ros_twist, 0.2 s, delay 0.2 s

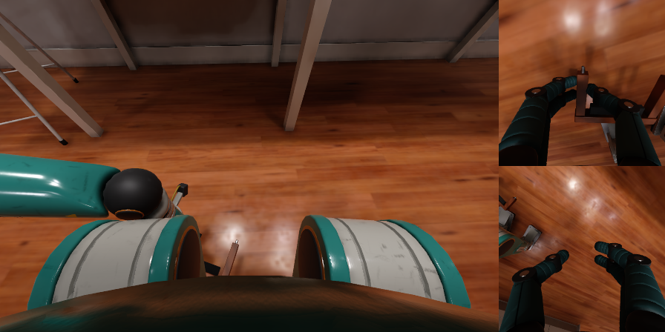R 374 -330 535, -1 0 -100, 64 -76 0, 38, tips 0 -28 145, 12 27 147, -12 27 147. L 256 165 111, -5 0 -100, -30 -95 2, 10, tips 0 14 145, 12 -13 146, -12 -13 146. Base. Head 0 57. Camera 162 0 583, 54 0 -84, 0 -100 0

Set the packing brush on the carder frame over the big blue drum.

right_twist: {linear: {x: 0.000, y: 0.000, z: 0.000}, angular: {x: 0.00, y: 0.00, z: 0.00}}
right_gripper: {position: 0.038}
right_thumb: {thumb_x: 0.000, thumb_y: 0.000, thumb_z: 0.000}
right_index: {index_x: 0.000, index_y: 0.000, index_z: 0.000}
right_middle: {middle_x: 0.000, middle_y: 0.000, middle_z: 0.000}
left_twist: {linear: {x: 0.000, y: 0.000, z: 0.028}, angular: {x: 0.00, y: 0.00, z: 0.00}}
left_gripper: {position: 0.000}
left_thumb: {thumb_x: 0.000, thumb_y: 0.000, thumb_z: 0.000}
left_index: {index_x: 0.000, index_y: 0.000, index_z: 0.000}
left_middle: {middle_x: 0.000, middle_y: 0.000, middle_z: 0.000}
cmd_vel: {linear: {x: 0.000, y: 0.000}, angular: {z: 0.00}}
head: {pan: 0.00, tilt: 0.00}
